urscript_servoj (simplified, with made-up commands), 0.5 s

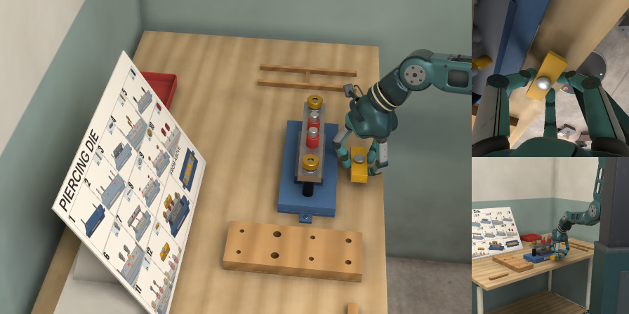R joints -14 2 79 16 -44 154, 432 108 834, 0 0 -100, -85 -52 0, 33, tips 0 -34 153, 17 10 151, -18 10 151. Torso joints 845. Base. Camera -71 1180 1849, 46 -60 -66, -79 -62 0
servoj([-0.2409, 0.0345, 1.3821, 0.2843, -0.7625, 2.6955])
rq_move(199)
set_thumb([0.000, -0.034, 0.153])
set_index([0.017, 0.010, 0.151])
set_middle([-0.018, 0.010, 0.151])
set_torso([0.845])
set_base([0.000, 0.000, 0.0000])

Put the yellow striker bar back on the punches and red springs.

servoj([-0.2430, 0.0224, 1.4798, 0.2612, -0.8431, 2.7302])
rq_move(225)
set_thumb([0.000, -0.022, 0.149])
set_index([0.013, 0.006, 0.149])
set_middle([-0.011, 0.007, 0.148])
set_base([0.000, 0.000, -0.0003])
